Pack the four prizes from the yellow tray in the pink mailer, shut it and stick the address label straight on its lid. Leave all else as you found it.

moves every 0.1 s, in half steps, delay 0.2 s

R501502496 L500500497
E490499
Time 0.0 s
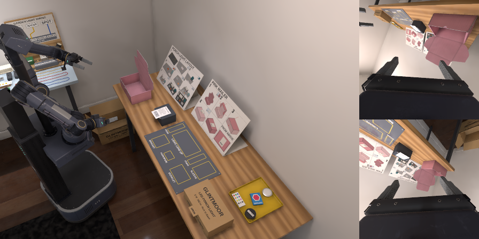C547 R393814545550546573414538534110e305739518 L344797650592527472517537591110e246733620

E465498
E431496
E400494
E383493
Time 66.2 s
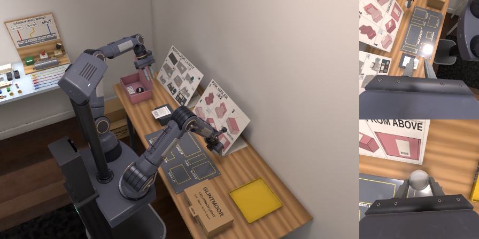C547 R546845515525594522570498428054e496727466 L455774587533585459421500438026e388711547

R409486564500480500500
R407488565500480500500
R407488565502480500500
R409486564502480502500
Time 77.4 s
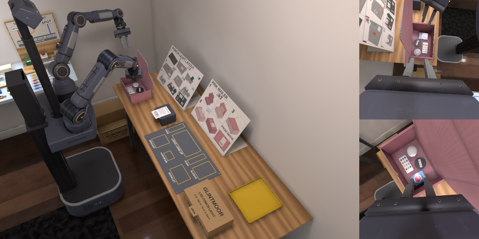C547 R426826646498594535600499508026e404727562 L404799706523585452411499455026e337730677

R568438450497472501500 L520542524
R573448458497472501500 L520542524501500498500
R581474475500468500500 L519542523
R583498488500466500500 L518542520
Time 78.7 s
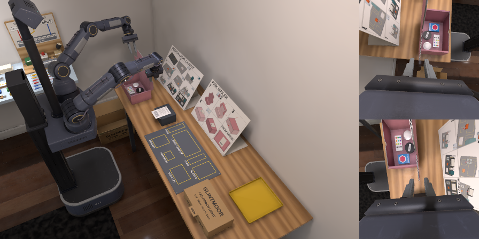C547 R453814635485594530590500544026e417737554 L412816716524585452411500455026e347748685

hold
L496498495
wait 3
R498500496e499508521
Re489500529
Re483496534
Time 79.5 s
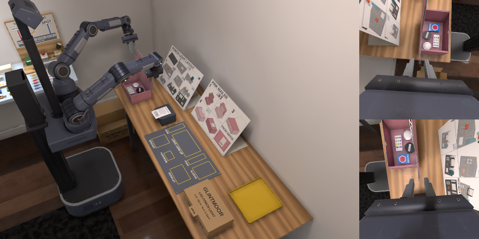C547 R453814635485594530590500544026e416737555 L412815716524585453411500455026e346748685

Re482498536
Re484500537
Re486502534
hold
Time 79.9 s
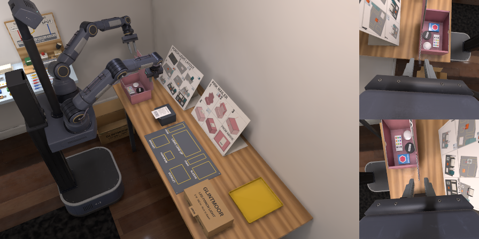C547 R453814635485594530590500544026e412734559 L412815716524585452411500455026e346748685

hold
hold
R495522504 L502520482
R491544511 L505540470
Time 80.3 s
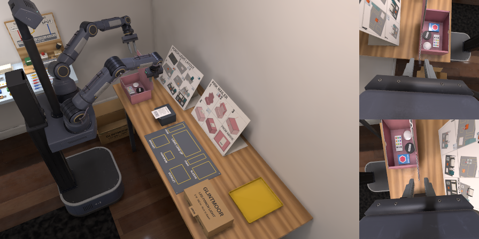C547 R453815636485594531590499544026e410733561 L412816716524585453411500455026e346748685

R490550513 L507542469
R492538509 L508532476
R493520503 L502518485
hold
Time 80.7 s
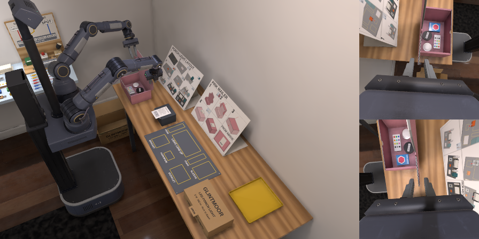C547 R451824639485594530590500544026e412737564 L414824711524585452411500455026e347748684

hold
R499498497502498501474 L499498494500500500474
R499500497
R499500497500500500500
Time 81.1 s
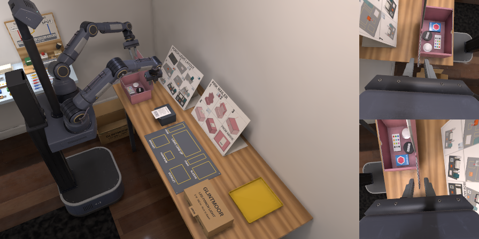C547 R451824639485594531589500545026e412737564 L414824711524585452411500455026e347748684

hold
hold
hold
hold
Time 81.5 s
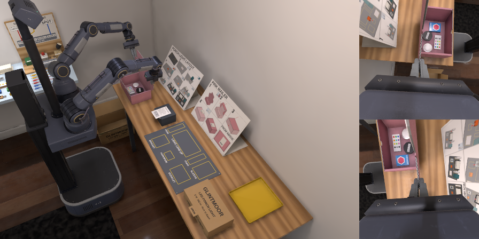C547 R451824639485594531589500545002e412737564 L414824711524585452411500455002e347748684

hold
Re497510520
Re491508525
Re489508529
R496500495500506500500e487502525 L494500494500496500500
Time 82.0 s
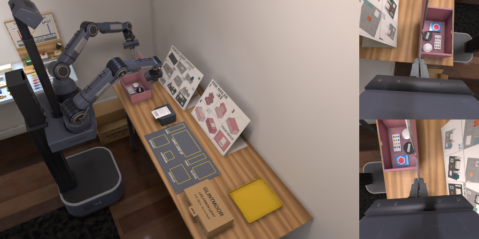C547 R451824639485594531589500545002e411737565 L414824711524585452411500455002e347748684

R488500493501520498500e482486515 L487500490501482498500
R481500488502532497500e476474504 L482500487502468497500
R477500488502538497500 L479500485502462497500
R477502491502538497500 L480500483501462498500e474460484
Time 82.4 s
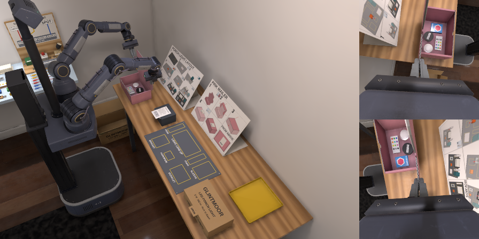C547 R448824638491594534595498530002e407732566 L412824710533584458419502441002e343741683

R478502494502538497500 L482500484501462498500
R476502492501538498500 L483500482501462498500
R477502495503538499500 L484500481499462497500
R477502495504538498500 L485502479499462497500
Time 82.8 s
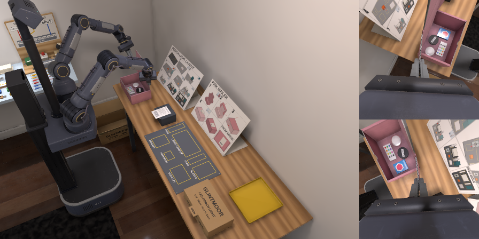C547 R445824637502593536600496506002e400725565 L409825707544584467436504424002e335731679

R478502498504538498500 L487502480500462496500
R477502500504538498500 L488502478500462496500
R477502500503538499500 L488502478499462497500
R477502502503538499500 L490502478499462497500
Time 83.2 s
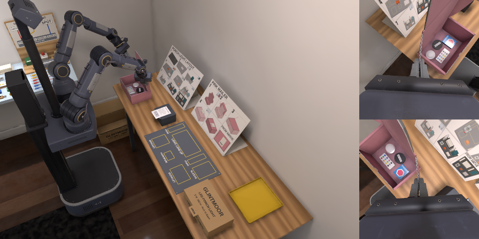C547 R440825637514592537597494478002e391720568 L406825703554582481460506409002e329724675

R479504504503538499500 L490502478498464496500
R478504505504538498500 L493502477498464496500
R480504506506536499500 L496502476499464494500
R480504506504536500500 L496502476499462494500
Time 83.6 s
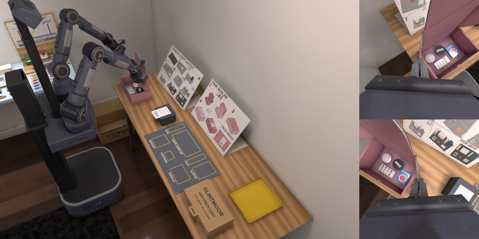C547 R436825638525591534587494451002e380719575 L404826699560580497487506401002e324719671

R481504507504536500500 L498502477496464495500
R480504509506538499500 L500502477496464495500
R480504509506538499500 L499504476497464493500
R482504510506536499500 L497506475497464493500
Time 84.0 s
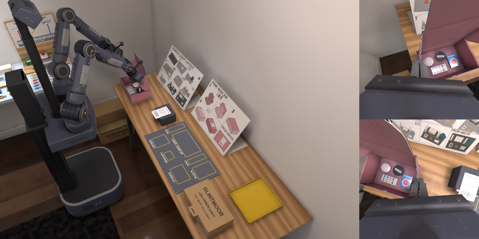C547 R432826640535589529570496428002e366721584 L404826695561578513515504401002e320719672

R482506510509536496500e431542551 L496506476498464492500
R480510509511534493500 L497510475500466488500
R478514505513530487500 L494516475502470482500
R476520501516524482500 L489520477505476477500e491580565
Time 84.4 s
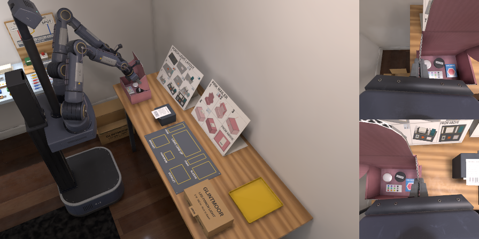C547 R429827642545586524548499412002e351727593 L403827691561574529542501409002e313727682

R474526496519516477500 L485526479508484472500
R475530491518510471500 L481530481513492468500
R477532488517504468500 L481532486514498469500
R480534487517500468500 L481534486517500468500
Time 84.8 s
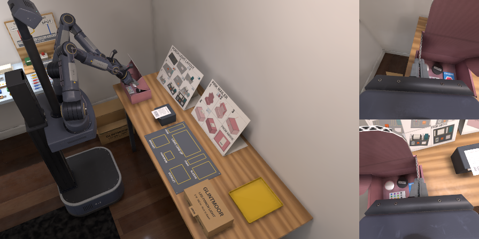C547 R423832642565570528536504407002e334737598 L400832687573554543553496415002e311747696

R482536487516498467500 L483536489517502468500
R484534488512496470514 L487530490516504474500
R489520491506498483500 L491518492508502486500e482560510
Le492518502
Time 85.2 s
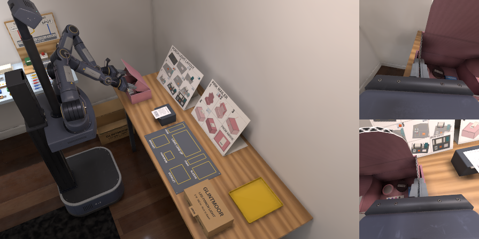C547 R420838640579550536539505408002e320753603 L397839686583531547551494414002e307772704

R500504496500500500500
L500500496501502503500
hold
hold
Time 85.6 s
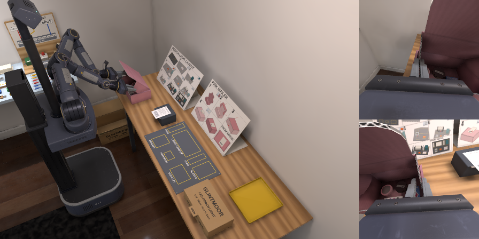C547 R420839640579550536539505408016e318756603 L397839686583531547551494414002e306775704

hold
R475480480494492501540
R452462463488484500540
R457458459481478500540
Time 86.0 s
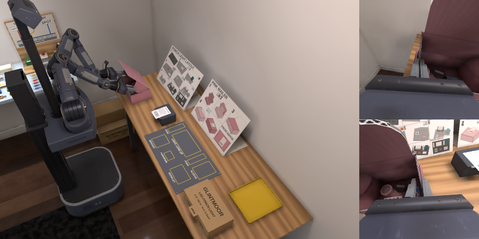C547 R419838639578551537540504409016e318753602 L397839686583531547551494414002e306775704

R481468462476474501540
R494474464475470503533
R496474465475470503500
R494472468475470503500
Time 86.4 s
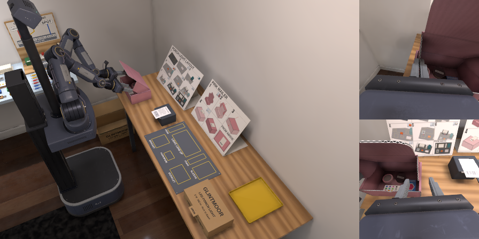C547 R413830632570558542557491418056e324734594 L397839686583531547551495414002e306775704

R490472475475470503500 L499502497
R485470486476470504500
R483468497476472504500
R479462511475472503500
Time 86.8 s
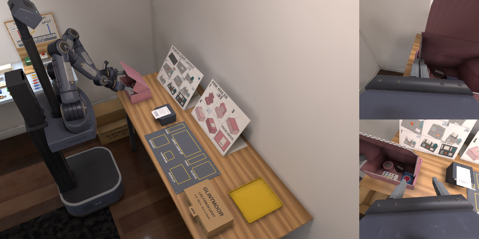C547 R410823627557569545576478438070e335719583 L397839685583531547551495414002e306775704

R476462520475472503500
R473460528475470503500
R475460529475470503500
R475458529475472503500
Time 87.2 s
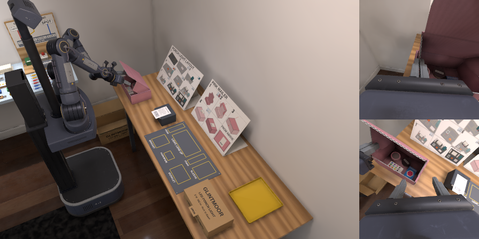C547 R406816631547577543586471458070e340711571 L397839686583531547551495414002e306775704

R473458528476472504500
R473458528476470504500
R476460527475470503500
R483464534475472503500
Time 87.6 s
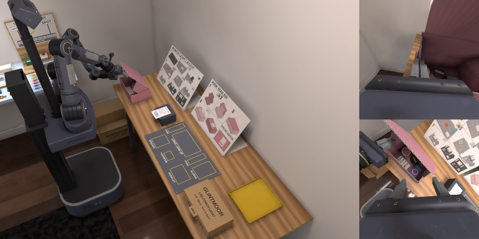C547 R400806639535586536593467486070e348706563 L397839685583531547551495414002e306775704

R492468547475470503500
R508478559475470503500
R522486570476472504500
R535492585476472504500
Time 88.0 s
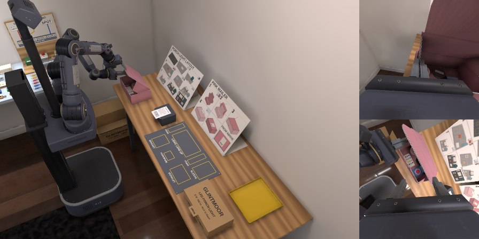C547 R399801648528592527594469510070e357708567 L397839685583531547551495414002e306775704

R544500588476472504500
R544518581477472502500
R537536565479474504500
R508550529487484502500
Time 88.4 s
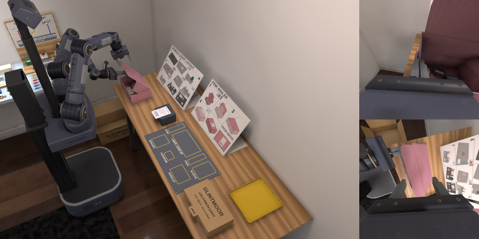C547 R408801666520597514591476535070e369723586 L397839685583531547551495414002e306775704

R482560498496492500500
R473564486
R482572487
R499576494
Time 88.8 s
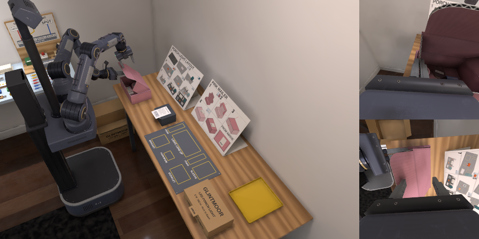C547 R406814669518598509587480544071e371730592 L397839685583531547551495414002e306775704

R513566501
R506522499
R493482493
R489474491e486496500
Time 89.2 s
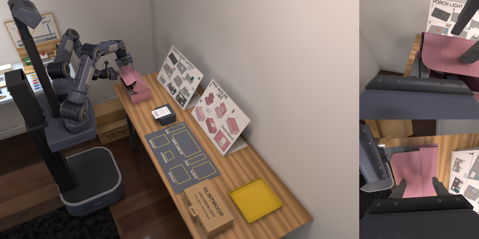C547 R407824670518598509588480544070e372734595 L397839686583531547551495414002e306775704

hold
R498500496
hold
L499500497499500502514
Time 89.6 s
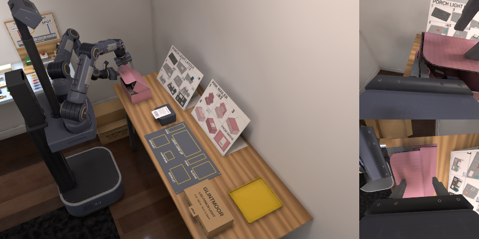C547 R406820669519598509588479544070e370732594 L397839686583531547551495414002e306775704

hold
hold
hold
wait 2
L493498496500502500540
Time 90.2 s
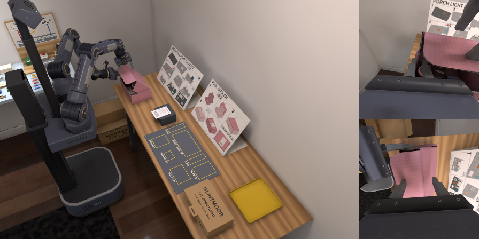C547 R406820669519598509587479544070e370732594 L397839686583532547551495414016e306775704

L467490496503506502540
L440484505506512506540
L441488539503516507540
L459502574500516507540e416432472
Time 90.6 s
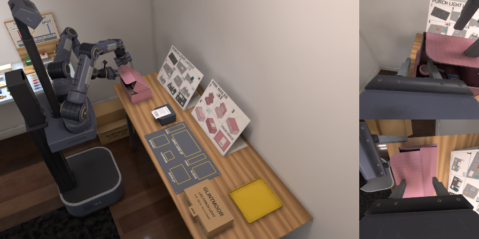C547 R406820669519598509588479544070e370732594 L391837686584532544547497412059e299768703

L487514586499518513527e442452476
L513520581497522517500e473472486
L552522556496522518500
L576524528495518516510
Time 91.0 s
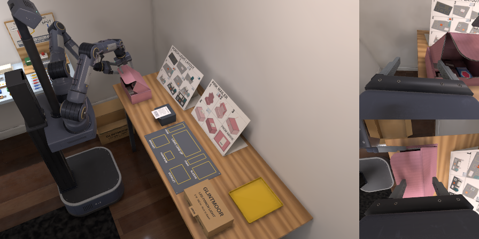C547 R405820669519598509588479544070e370732594 L388840705586542529532500405100e287757698

L557514507496510510500
L522508499
L504520498
L506536499
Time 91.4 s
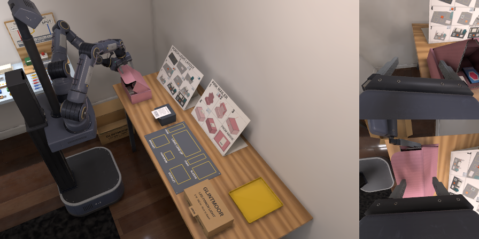C547 R406820669518598509588479544070e370732594 L398843707585547523526500403110e295757700

L506528499
L501510498
hold
hold
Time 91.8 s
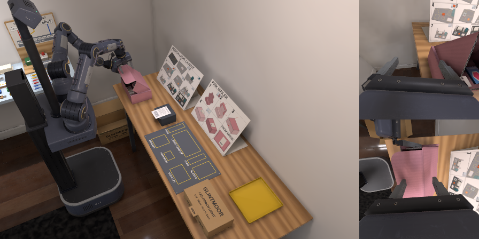C547 R406820669519598509588479544070e370731594 L399847707586546523526499404110e296762701

R509518501500504500500
R516538505500506500500
R516548505
R510548504
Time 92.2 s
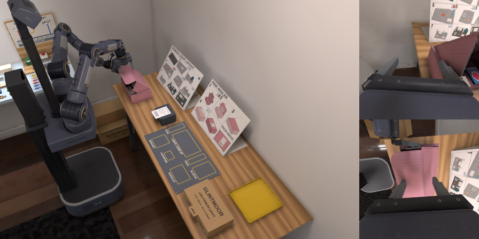C547 R407825670518598508589480542071e371734596 L399847707586546523526498404110e296763701

R506546501
R504548500
R503548499
R499548497
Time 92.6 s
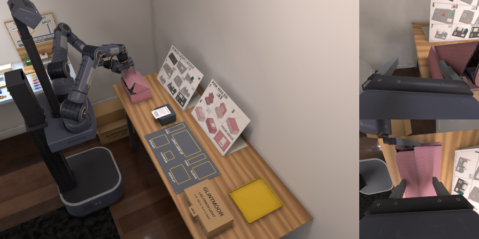C547 R408833670518598508589480542071e373739599 L399847707586546523526498404110e296763701

R494544494
R487542490501500498535
R474532484
R465528481
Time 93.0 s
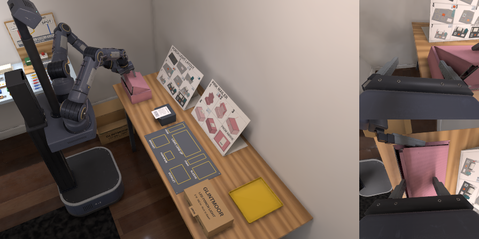C547 R406843670519598509588479541072e372742601 L399847707586546523526498404110e296763701

R467522482
R478520486
R490522494
R496524495
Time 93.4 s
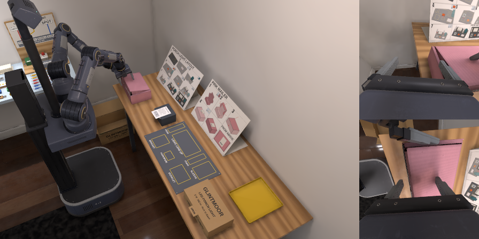C547 R401847667519598509589479541101e369742601 L399847707586546522526498404110e296763702

R498524496
R499522497
R499514497
hold
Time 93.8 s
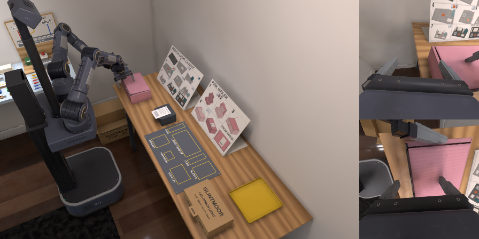C547 R401852667519598509589479541105e369744603 L399847707586546522526498404110e296763701

hold
R510468480504496500460 L504480493505508510460
R522438460509492496460 L511458486509516515460
R537434436518488494460 L520456475513524517460
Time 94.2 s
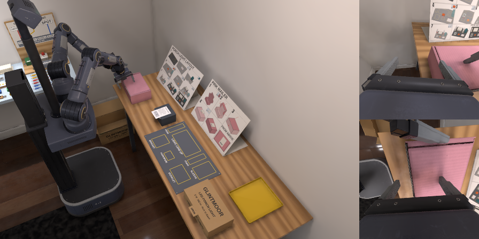C547 R401851666519598510588479542106e369742601 L399847707585548521525499403110e296760701

R544462421521486492460 L521480470511530521500
R555480414523484489460 L526492474511532521460
R557492415525482487460 L523496474511532521460
R560502415527484484460 L522494471509532520460
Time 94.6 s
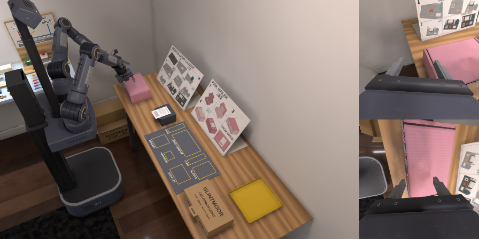C547 R412841649524593529581464547066e374726587 L405841702580560507501510401069e301750698

R559508416527486484460 L521494473509532520460
R557512415526486481464 L520496475509532520460
R556514413526486481500e559514473 L520496475509532520467
R555512412525488478500e568522474 L520496475509534520500
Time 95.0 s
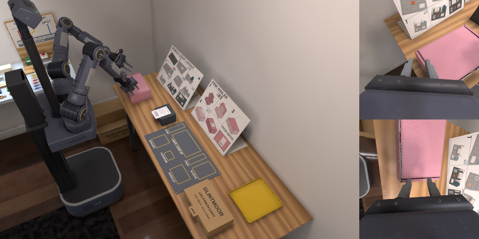C547 R423842633530583546571448547027e383722578 L409840697572570495479515403018e304751698

R553510410526490476500e570532478 L519496474509534520500
R550510408527490475500e572544483 L516494477507532519500
R547512409526490474500e579556483 L516494477507532519500
R544512414526492474500 L515494479507534519500
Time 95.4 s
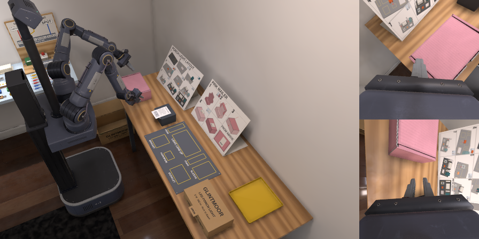C547 R435844614538567563557429541020e398728572 L413839693558580483454516413000e309754699

R542514413527492472500 L514494478507536519500
R543514416527492472500 L514496478506534518500
R542512420525494471500 L513494480506534518500
R541512426524494473500 L513494480506534518500
